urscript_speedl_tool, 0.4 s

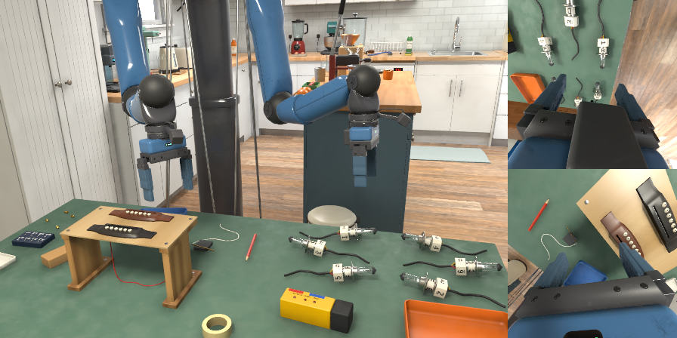R -207 369 907, 5 99 -11, -73 -4 -69, 94. L 254 370 955, 4 99 -13, 44 10 89, 94. Base. Camera 1350, -1 34 94, 100 3 0

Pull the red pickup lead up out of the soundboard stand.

speedl(in_tool([0.000, 0.000, 0.000, 0.00, 0.00, 0.00]), a=5) # right
rq_move(0) # right
speedl(in_tool([0.000, 0.000, 0.000, 0.00, 0.00, 0.00]), a=5) # left
rq_move(0) # left
set_base([0.013, 0.010, 0.023])
